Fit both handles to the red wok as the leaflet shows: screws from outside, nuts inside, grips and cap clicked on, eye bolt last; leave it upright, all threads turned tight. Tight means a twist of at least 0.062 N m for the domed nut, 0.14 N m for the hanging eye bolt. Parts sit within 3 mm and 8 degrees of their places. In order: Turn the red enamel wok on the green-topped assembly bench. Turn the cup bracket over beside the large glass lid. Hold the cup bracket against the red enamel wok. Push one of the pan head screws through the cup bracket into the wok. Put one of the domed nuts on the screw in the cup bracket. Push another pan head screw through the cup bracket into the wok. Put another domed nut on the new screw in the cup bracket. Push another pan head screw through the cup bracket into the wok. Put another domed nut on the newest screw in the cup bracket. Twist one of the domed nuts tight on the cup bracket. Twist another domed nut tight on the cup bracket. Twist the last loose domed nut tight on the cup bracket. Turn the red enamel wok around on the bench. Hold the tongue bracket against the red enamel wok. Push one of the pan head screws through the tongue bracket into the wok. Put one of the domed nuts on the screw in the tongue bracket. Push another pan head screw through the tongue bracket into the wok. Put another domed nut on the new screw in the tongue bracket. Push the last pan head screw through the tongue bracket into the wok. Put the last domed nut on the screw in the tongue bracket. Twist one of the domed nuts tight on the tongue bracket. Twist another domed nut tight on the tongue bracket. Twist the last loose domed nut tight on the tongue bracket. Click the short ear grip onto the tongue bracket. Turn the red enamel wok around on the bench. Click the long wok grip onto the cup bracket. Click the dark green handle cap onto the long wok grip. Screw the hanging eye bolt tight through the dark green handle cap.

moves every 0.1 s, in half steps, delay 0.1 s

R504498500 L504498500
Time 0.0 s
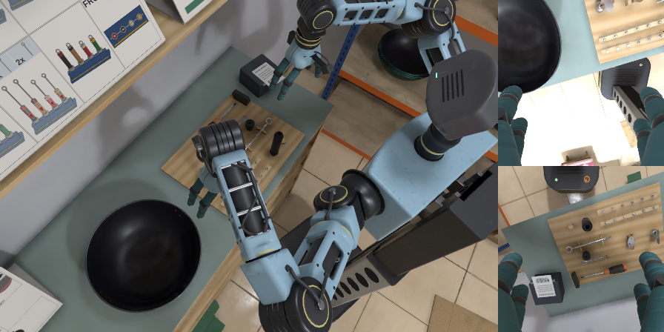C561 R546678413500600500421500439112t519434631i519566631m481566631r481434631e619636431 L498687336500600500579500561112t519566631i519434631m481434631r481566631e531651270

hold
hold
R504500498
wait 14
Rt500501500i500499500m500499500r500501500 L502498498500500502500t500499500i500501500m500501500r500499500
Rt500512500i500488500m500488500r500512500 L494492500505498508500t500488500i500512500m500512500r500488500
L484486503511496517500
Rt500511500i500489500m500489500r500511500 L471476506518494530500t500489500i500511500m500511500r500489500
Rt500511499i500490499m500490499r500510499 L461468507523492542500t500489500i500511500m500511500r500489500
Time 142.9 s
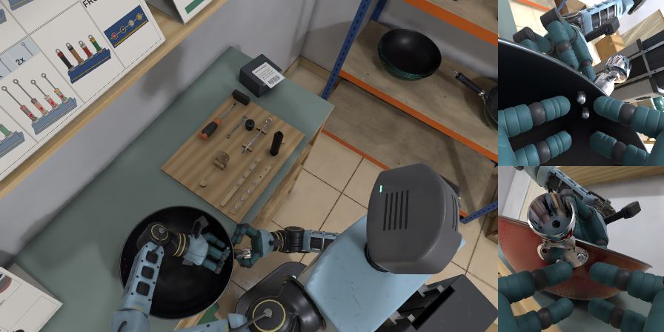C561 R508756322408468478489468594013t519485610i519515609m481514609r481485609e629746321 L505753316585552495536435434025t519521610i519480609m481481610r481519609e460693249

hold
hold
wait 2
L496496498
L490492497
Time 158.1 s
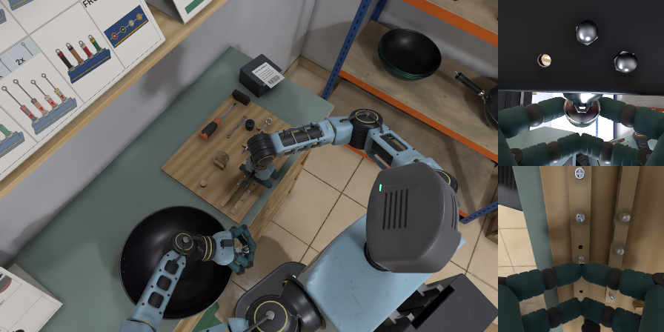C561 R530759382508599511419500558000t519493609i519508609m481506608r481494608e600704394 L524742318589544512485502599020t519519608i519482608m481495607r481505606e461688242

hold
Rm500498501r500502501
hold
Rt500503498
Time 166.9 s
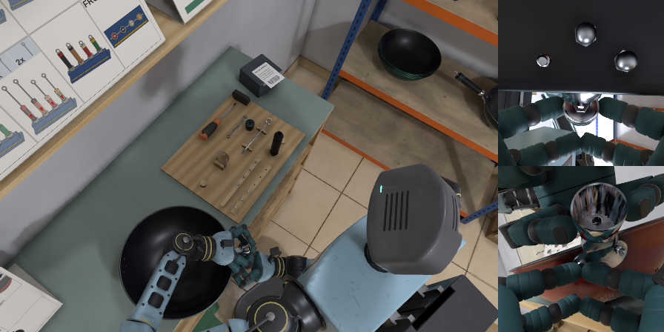C561 R506755309405469496486532594000t519493609i519508609m481506610r481493613e628740304 L524742318589544512485502599026t519521608i519479609m481492607r481507607e461688243

Lt500512508i500490505r500519504
Lt500504503i500496502m500485504r500516504
Lt500497498i500501499
Lt500496497
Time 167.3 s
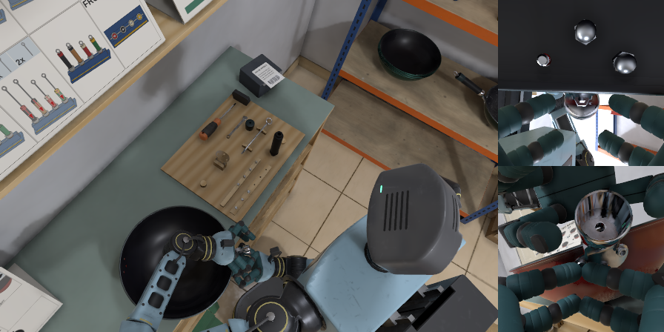C561 R506755309405469496486532594000t519493609i519508609m481506610r481493613e628740304 L524742318589544512485502599043t519530614i519471613m481475611r481525611e461688243

hold
Lm500499500
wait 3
L496496498
L488492497
L478486496
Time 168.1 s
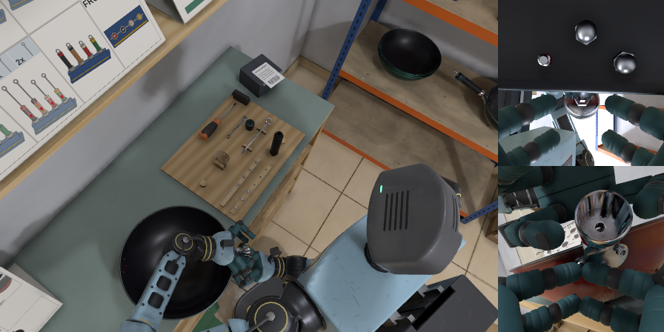C561 R506755309405469496486532594000t519493609i519508609m481506610r481493613e628740304 L523742318589544512485502599039t519527612i519472612m481473612r481527611e461688242

L470484496
R500498500 L470484496
L476486496
L486490497
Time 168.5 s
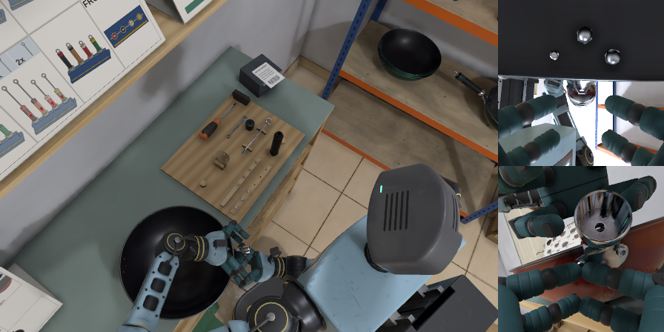C561 R506755309405469496486532594000t519493609i519508609m481506610r481493613e628740304 L519740317589544513485502599039t519527612i519472612m481473612r481527611e461687240

hold
hold
hold
L501496518499506508500t500497497i500503497m500503497r500496497
L497494538499512516500t500491497i500509497m500510498r500490498
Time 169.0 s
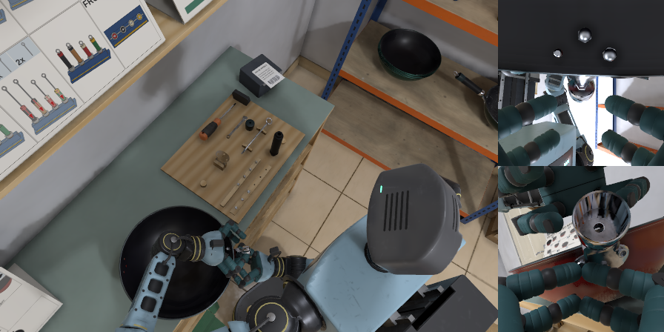C561 R506755309405469496486532594000t519493609i519508609m481506610r481493613e628740304 L517739317589544512485502599039t519527612i519472612m481473612r481527611e462686240

L494492568498522530500t500491498i500510498m500510498r500490498
L494492594499530540500t500491499i500510499m500510499r500494499
L497496612500532548500i500505500r500495500
L500504622502532554500t500499499i500501499m500501499r500499499
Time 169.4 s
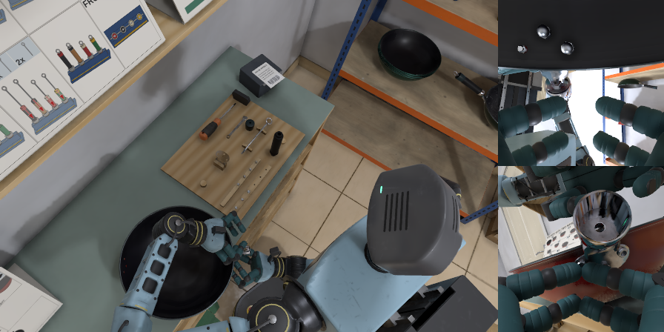C561 R506755309405469496486532594000t519493609i519508609m481506610r481493613e628740304 L516738325583555503495502600020t519518609i519481609m481482609r481518609e459687251

L504516627503528556500t500496498i500506497m500505497r500493497
L508528627507526559500t500498500i500502500m500501500r500497500e525476667
L514540628509522557500t500496498i500506497m500506497r500495497e539476658
L518548626511520557500t500501501i500499501m500499501r500501501e554476651
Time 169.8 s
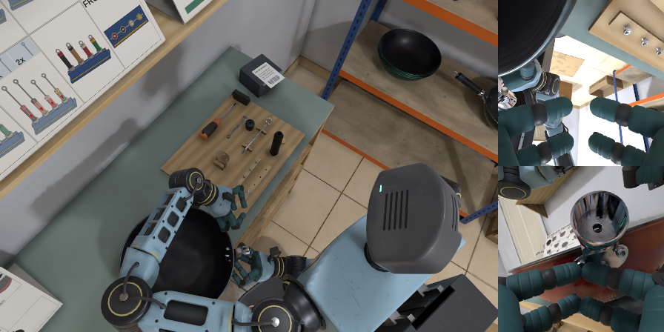C561 R506755309405469496486532594000t519493609i519508609m481506610r481493613e628740304 L515740342567574491510503599013t519515608i519485608m481486608r481515608e459686278

L522554622515518557500t500501501i500499501r500501501
L525556616518516556500m500498502
L524550600516514547500
L522538580515510537500
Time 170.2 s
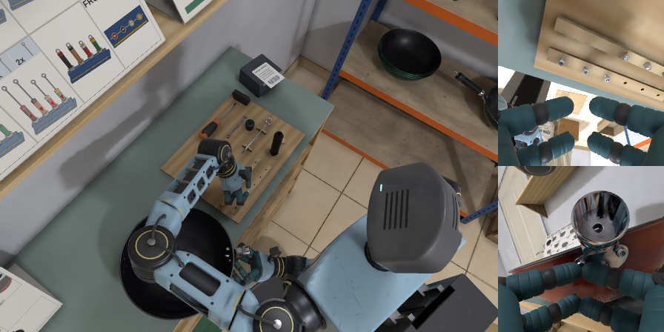C561 R506755309405469496486532594000t519493609i519508609m481506610r481493613e628740304 L517750364537592489522502597012t519514609i519486609m481486608r481514608e468683301

L514522549512506525500
hold
L504504506
hold
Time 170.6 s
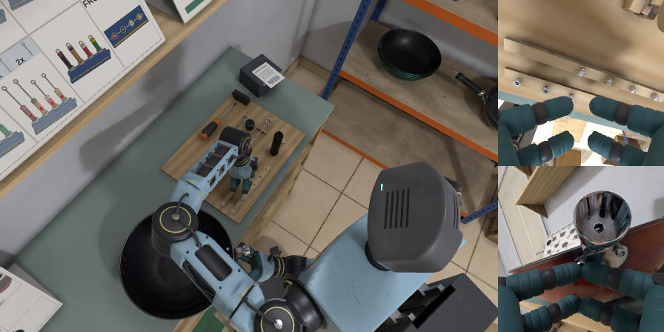C561 R506755309405469496486532594000t519493609i519508609m481506610r481493613e628740304 L519755375521598494527501596012t519514609i519486609m481486609r481514609e476682311

hold
hold
L500508500500494500500
L500520500500490500500
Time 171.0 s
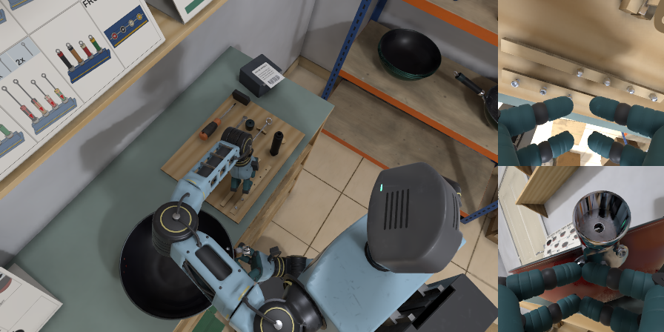C561 R506755309405469496486532594000t519493609i519508609m481506610r481493613e628740304 L519755375520598495527500596012t519514609i519486609m481486609r481514609e476682312

L500536502500480500500
L500548502500476500500
L500550502500474500500
L500546500500478500500
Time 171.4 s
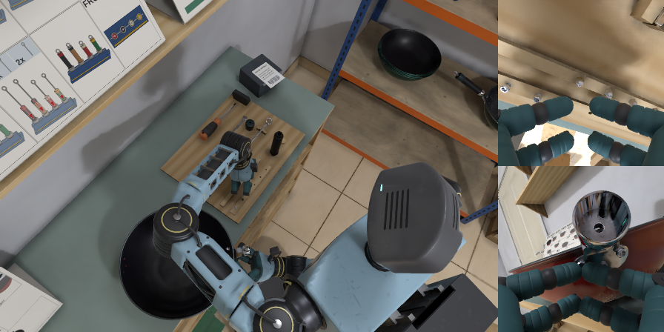C561 R506755309405469496486532594000t519493609i519508609m481506610r481493613e628740304 L519759376520598496519500598012t519514609i519486609m481486609r481514609e476684312

L500532500
L500520500
L502510500
hold
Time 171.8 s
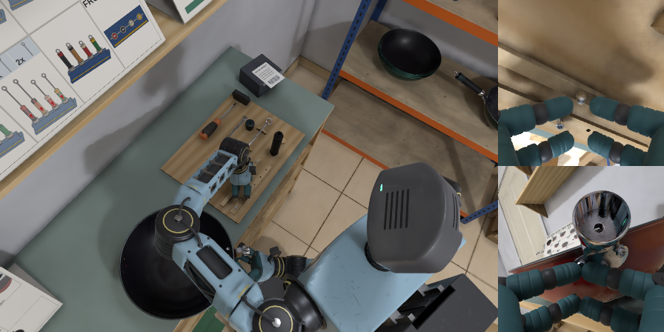C561 R506755309405469496486532594000t519493609i519508609m481506610r481493613e628740304 L519766376521598498509500600012t519514609i519486609m481486609r481514609e476687312

hold
L502500498
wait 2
L500498498
hold
L500496498
hold
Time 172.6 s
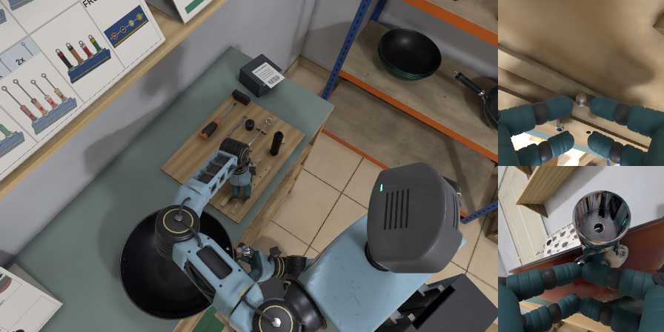C561 R506755309405469496486532594000t519493609i519508609m481506610r481493613e628740304 L519766376521598498509500600012t519514609i519486609m481486609r481514609e477687312

hold
hold
Lt500495500i500505500m500505500r500495500
hold
Lt500495500i500505500m500505500
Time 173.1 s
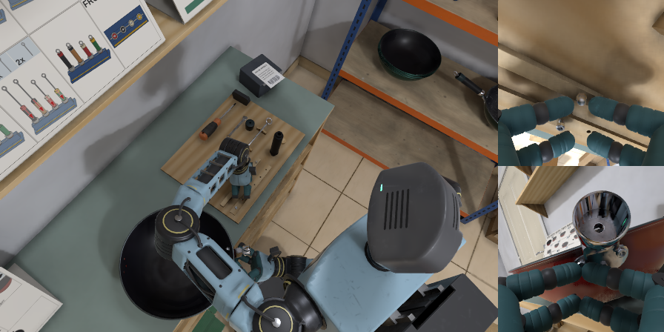C561 R506755309405469496486532594000t519493609i519508609m481506610r481493613e628740304 L519766376521598498509500600011t519514609i519486609m481487609r481513609e476687311

Lt500495500i500505500m500505500r500495500
Lt500495500i500505500m500505500r500495500
Lt500501500i500499500r500495500
Lt500499499i500502499m500501499r500499499
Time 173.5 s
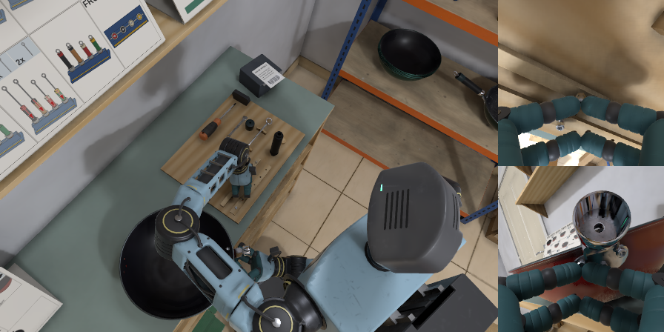C561 R506755309405469496486532594000t519493609i519508609m481506610r481493613e628740304 L519766376521598498509500600000t519507610i519492610m481493609r481507609e476687311

Lt500498498i500504497m500503497r500498497
Lt500497498
Lt500497498i500504497r500497497
Lr500497498
Lt500498499i500503498m500503498
L502498500
L502496500
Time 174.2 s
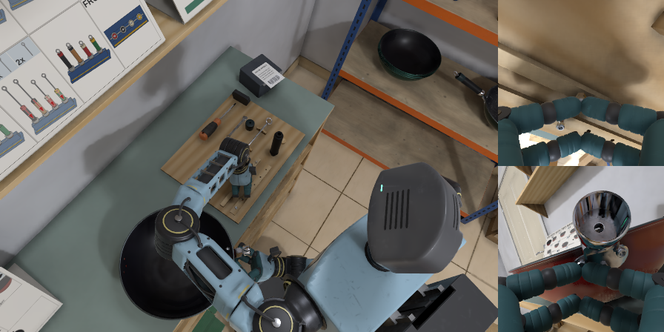C561 R506755309405469496486532594000t519493609i519508609m481506610r481493613e628740304 L519766376521598498509500600000t519507608i519493608m481494608r481506608e476687312

L502492500
L502488498
L502484498t500497499i500504498m500504498
L502478498t500497498i500505497m500504497r500496497
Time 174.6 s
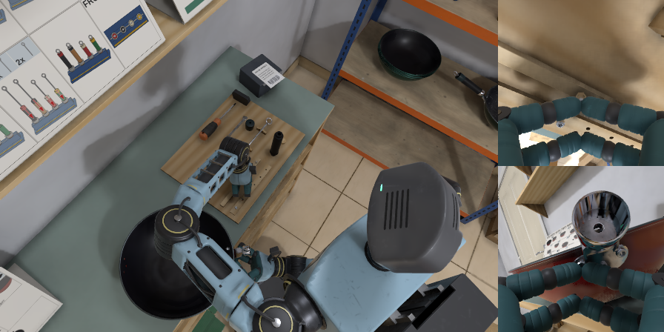C561 R506755309405469496486532594000t519493609i519508609m481506610r481493613e628740304 L519765376521598498509500600000t519507608i519493608m481494608r481506608e476687311

L502474498
L502472498
L502472498
L502480500
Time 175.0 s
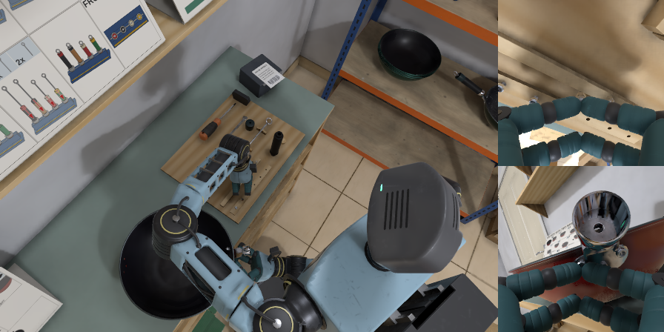C561 R506755309405469496486532594000t519493609i519508609m481506610r481493613e628740304 L519762376521598498509500600000t519507609i519493609m481494608r481506608e476685311

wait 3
Lm500502501r500498501
hold
Lt500497498m500503497r500497497
Lm500503497r500497497
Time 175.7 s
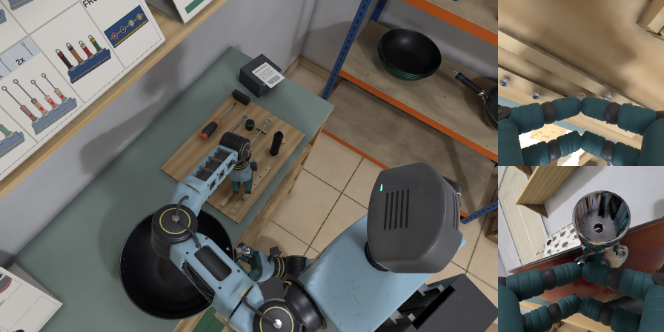C561 R506755309405469496486532594000t519493609i519508609m481506610r481493613e628740304 L519759376521598498509500600000t519507609i519493609m481494609r481506608e475684311

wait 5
L497492488494484498500
L492486475488466497500
L485476457476440494500
L481468442468422493500
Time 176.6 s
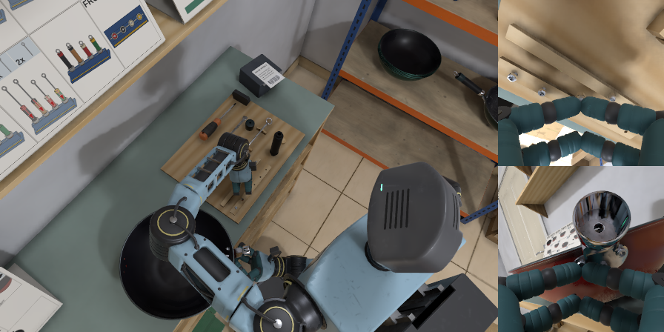C561 R506755309405469496486532594000t519493609i519508609m481506610r481493613e628740304 L518758374522597497499504600000t519507609i519493609m481494609r481506608e474684310

L477460434460408493500e464474455
L476454430456402492500e462470451
L476452428452400492500
L476450428452400492500
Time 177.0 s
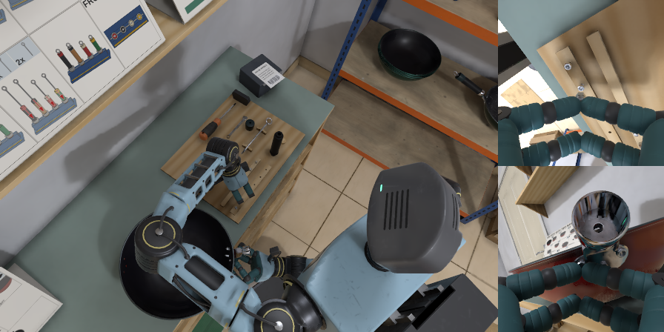C561 R506755309405469496486532594000t519493609i519508609m481506610r481493613e628740304 L514752364529595490452523585000t519507609i519493609m481494609r481506608e469680303

L476450428450400494500
L476450428448402494500
L476450428446404494500
L476452428444404493500
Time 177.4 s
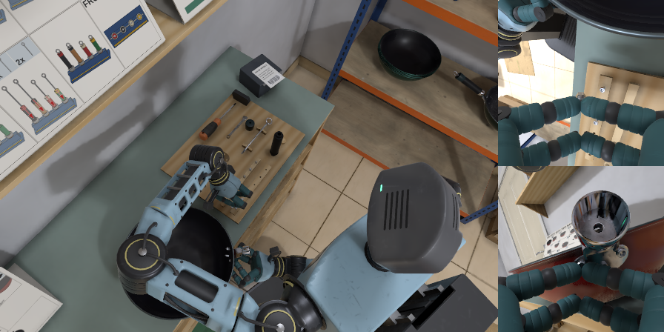C561 R506755309405469496486532594000t519493609i519508609m481506610r481493613e628740304 L510744352540590485418543539000t519507609i519493609m481494609r481506608e463676292

L476454428442406493500
L478458426440408493500
L478462428441410491500
L478468428439410491500e489486419
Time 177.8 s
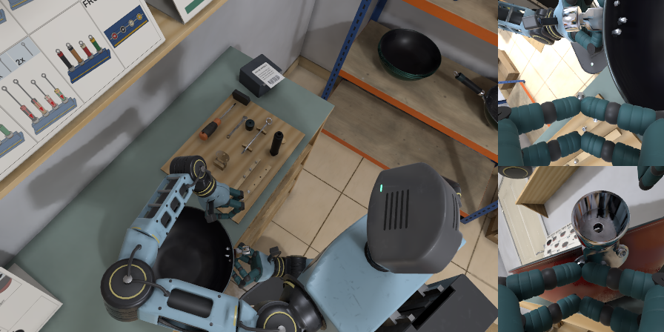C561 R506755309405469496486532594000t519493609i519508609m481506610r481493613e628740304 L507738342550585483414549486000t519507609i519493609m481494609r481506608e459673280

L476476428437412491500e491496415
L476486428435414489500e495500415
L476496428435416489500
L478512428433418487500
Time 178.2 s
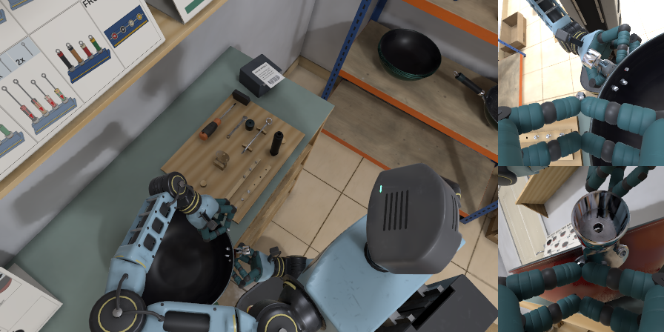C561 R506755309405469496486532594000t519493609i519508609m481506610r481493613e628740304 L503733330563576484436538433000t519507609i519493609m481494609r481506608e457672266

L478532430433422487500
L479552432435426485500
L481574434437432485500
L485588441443440485500
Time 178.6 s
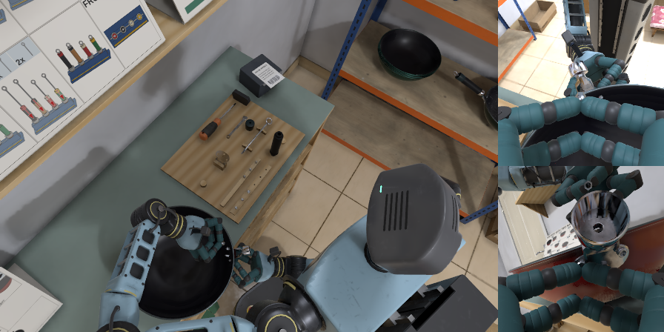C561 R506755309405469496486532594000t519493609i519508609m481506610r481493613e628740304 L499738318576564490481507402000t519507609i519493609m481494609r481506608e458675253

L498582454455454488500
R502498500500500502500 L511564467469470491500
L520540482482484497500
L523522490
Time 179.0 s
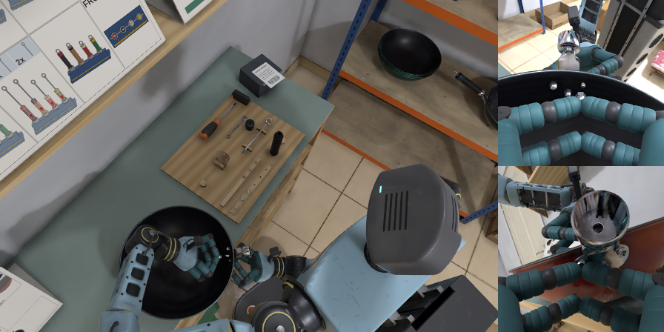C561 R506755309405469496486532594000t519493609i519508609m481506610r481493613e628740304 L498750311582557495505485401000t519507609i519493609m481494609r481506608e459680248

L518510497
hold
hold
hold
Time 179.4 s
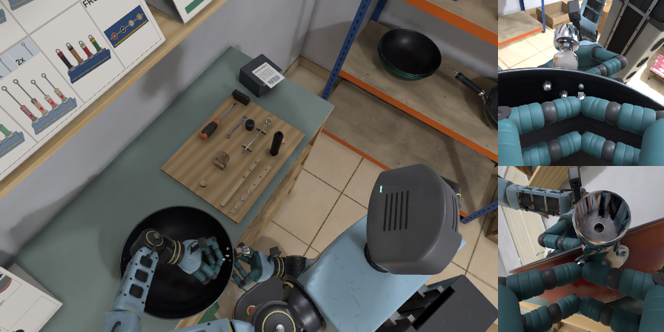C561 R506755309405468496486532594000t519493609i519508609m481506610r481493613e628740304 L501753310583556495507481402000t519507609i519493609m481494609r481506608e459681248

hold
R500498500
hold
hold
hold
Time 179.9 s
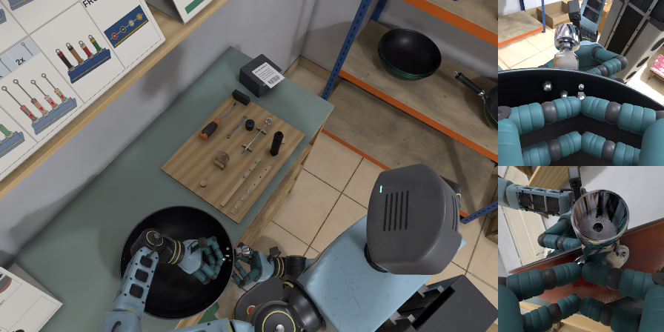C561 R506755309405468496486532594000t519493609i519508609m481506610r481493613e628740304 L501753310583556495507481402000t519507609i519493609m481494609r481506608e459681248

hold
L506500498500502502500
L510502499500504504500
L514504499498506504500
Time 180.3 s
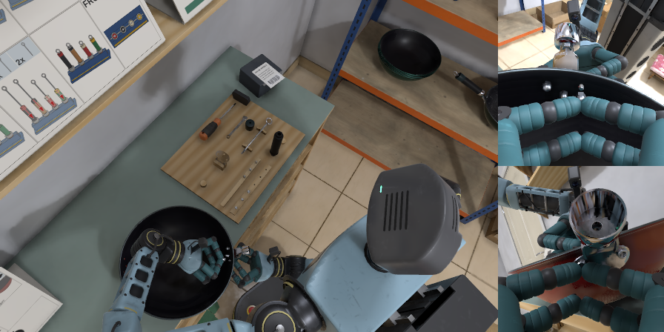C561 R506754309405468496486532594000t519493609i519508609m481506610r481493613e627740304 L501753310582556495507481402000t519507609i519493609m481494609r481506608e459681248

L516504501498506504500
hold
hold
L504500498
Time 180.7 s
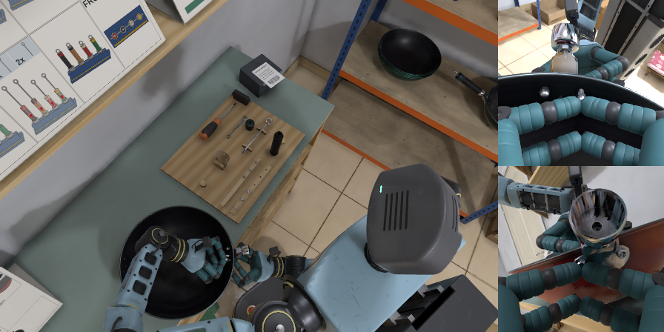C561 R506754309405468496486532594000t519493609i519508609m481506610r481493613e627740304 L503754310581558492505480402000t519507609i519493609m481494609r481506608e458681250

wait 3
L504500500
L504502500500502500500
L506502498
L506502498
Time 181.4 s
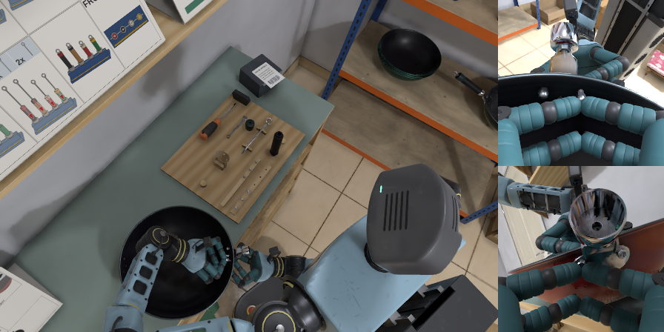C561 R506754309405468496486532594000t519493609i519508609m481506610r481493613e627740304 L503754310581558492504480402000t519507609i519493609m481494609r481506608e458681250

L506502498
hold
L504502500502498502500
L506502500504494502500
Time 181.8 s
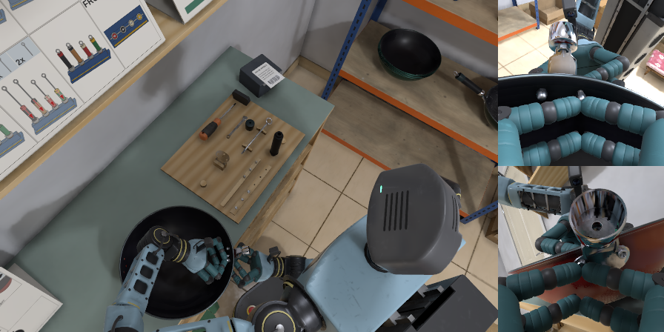C561 R506754309405468496486532594000t519493609i519508609m481506610r481493613e627740304 L504754310581558491503480402000t519507609i519493609m481494609r481506608e458681251

L506500498506492502500
L506500498506490502500
L506500498506490502500
L506500500514494501500
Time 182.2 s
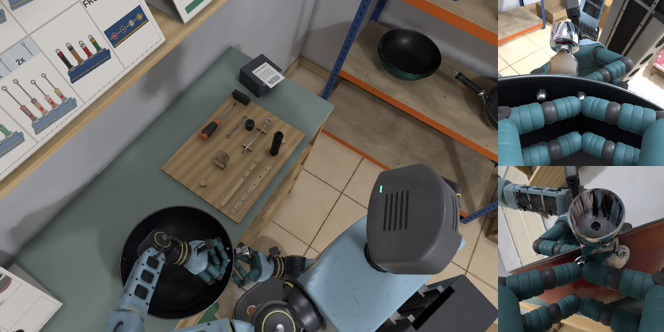C561 R506755309405468496486532594000t519493609i519508609m481506610r481493613e627740304 L504755310580559496508483402000t519507609i519493609m481494609r481506608e459681248

L507500507546512498500
L507498515587532497500
L505496518616548501500
L504492520630554511500
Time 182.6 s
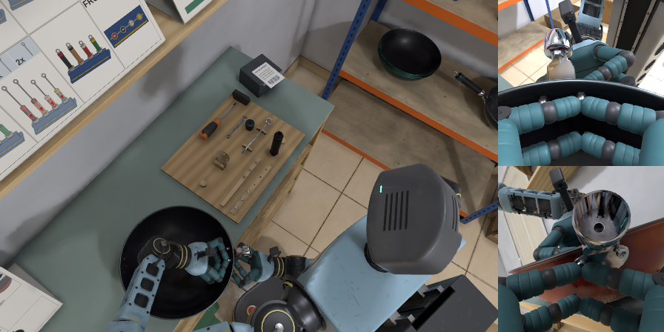C561 R506755309405468496486532594000t519493609i519508609m481506610r481493613e628740304 L505755312581558507500511401000t519507608i519493609m481494609r481506608e460682244

L505488518635552519500
L507484515637548523500
L509482511637548521500
L509480507635548517500
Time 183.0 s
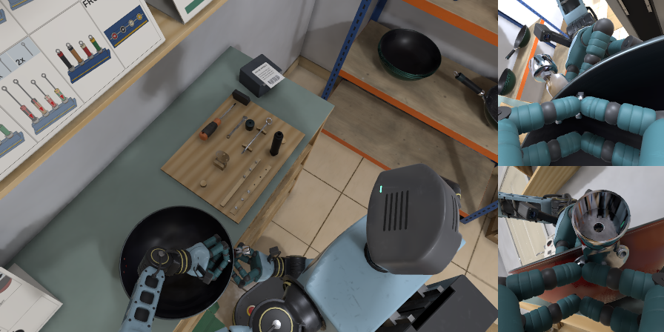C561 R506755309405468496486532594000t519493609i519508609m481506610r481493613e628740304 L505753315581553525471573438000t519507608i519493609m481494609r481506608e463684237

L510480505635550515500
L510480501636552511500
L512480497634556511500
L513482493632560511500
